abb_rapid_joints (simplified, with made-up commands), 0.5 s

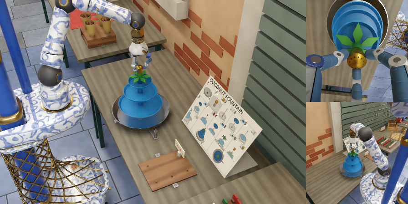R joints -45 29 -72 101 30 71 166, 482 -65 1063, 1 0 -100, -94 34 -1, 34, tips 0 -25 147, 22 12 146, -22 12 147. Torso joints 540. Base. Camera -23 -1359 2046, 31 69 -66, 91 -41 0
MoveAbsJ [-45.0,29.4,-71.5,101.1,29.7,70.9,165.8], v10, fine, tool0;
g_MoveTo 33.6;
Set_thumb [0.0,-24.8,146.5];
Set_index [21.5,12.3,146.0];
Set_middle [-21.8,12.0,146.7];
Set_torso [540.4];
Set_base [0.0,0.0,0.0];

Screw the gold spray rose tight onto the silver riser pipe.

MoveAbsJ [-43.1,27.1,-67.6,101.1,26.6,69.6,147.1], v40, fine, tool0;
g_MoveTo 39.2;
Set_thumb [0.0,-27.0,146.5];
Set_index [23.5,13.4,146.0];
Set_middle [-24.2,13.2,146.7];
